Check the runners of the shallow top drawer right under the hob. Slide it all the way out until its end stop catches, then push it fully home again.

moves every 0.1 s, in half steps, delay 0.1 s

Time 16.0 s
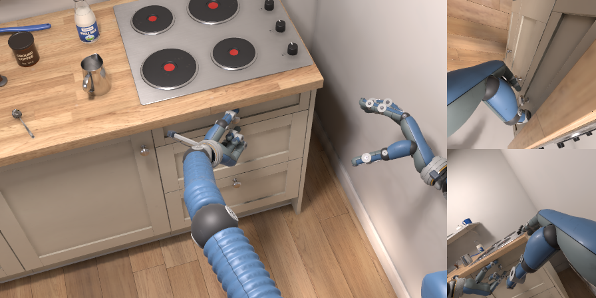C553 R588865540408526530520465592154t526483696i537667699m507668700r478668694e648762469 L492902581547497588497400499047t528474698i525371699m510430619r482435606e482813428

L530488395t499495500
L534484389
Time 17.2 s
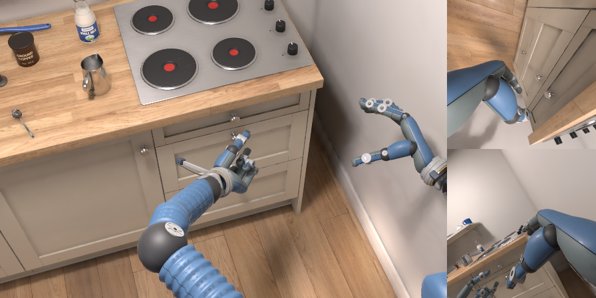C553 R588865540408526530520465592154t526483696i537667699m507668700r478668694e648762469 L501898553547498588497400499038t527469698i527381699m511430620r482435607e456798407

hold
L502496496
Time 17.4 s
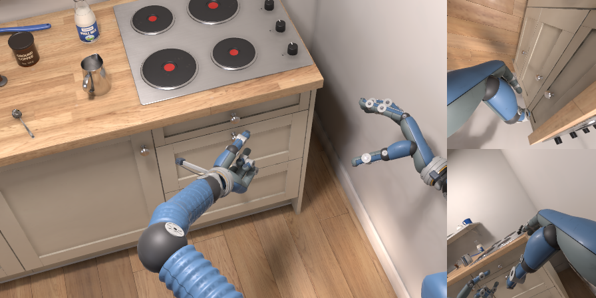C553 R588865540408526530520465592154t526483696i537667699m507668700r478668694e648762469 L501898553547498588497400499038t527469698i527381699m511430620r482435607e456798407

hold
hold
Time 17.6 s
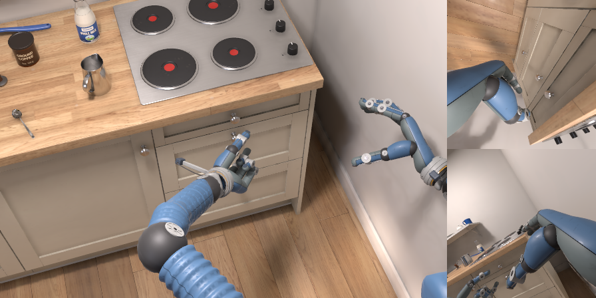C553 R588865540408526530520465592154t526483696i537667699m507668700r478668694e648762469 L501898553547498588497400499038t527469698i527381699m511430620r482435607e456798407

hold
hold
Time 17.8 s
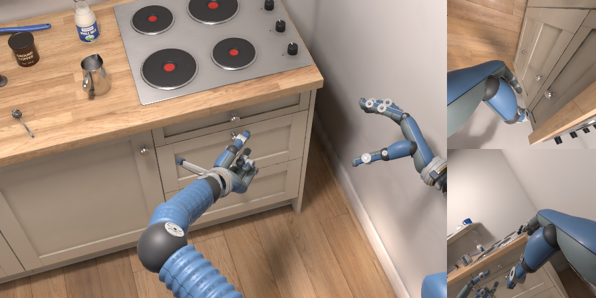C553 R588865540408526530520465592154t526483696i537667699m507668700r478668694e648762469 L501898553547498588497400499038t527469698i527381699m511430620r482435607e455798407

hold
hold
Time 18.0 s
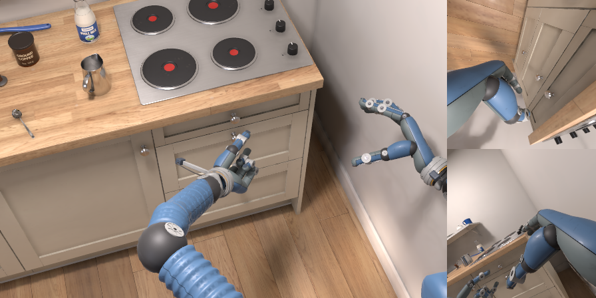C553 R588865540408526530520465592154t526483696i537667699m507668700r478668694e648762469 L501898553547498588497400499038t527469698i527381699m511430620r482435607e455798407

done
